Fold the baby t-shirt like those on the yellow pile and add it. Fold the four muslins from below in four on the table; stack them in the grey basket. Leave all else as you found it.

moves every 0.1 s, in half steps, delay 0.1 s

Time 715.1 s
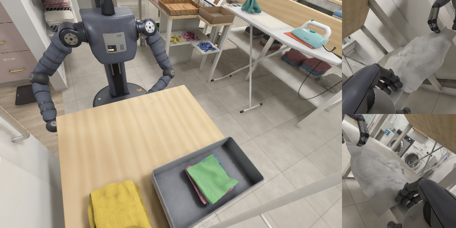C551 R397730360543588479579452462040t515519624i521574625m504575625r488575622l472577609e320670440 L461729391489588454521548586041t515481624i521425625m504425625r488425621l472423609e513681500

R498506502488500472500 L498504502469500506500
R500504500488500472500m500501500 L500504500469500506500m499500500
R500504500486500472500m500501500 L502506500471500506500
R502504500487500474500 L502508502473498508500m500499500
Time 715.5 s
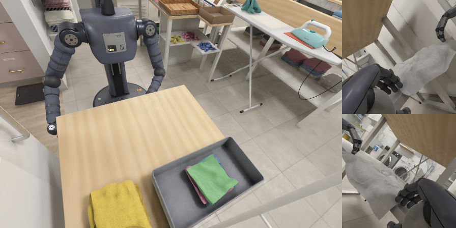C551 R397730360560575472567434468039t515519624i521574626m504574625r488575622l472577609e329680447 L460730390484574435518567572040t515481624i521426625m504427625r488425621l472423609e494692513

R502504500490500480500 L500506502479498506500e410512508
R502500500493500485500 L500504502484500503500
hold
R502500500
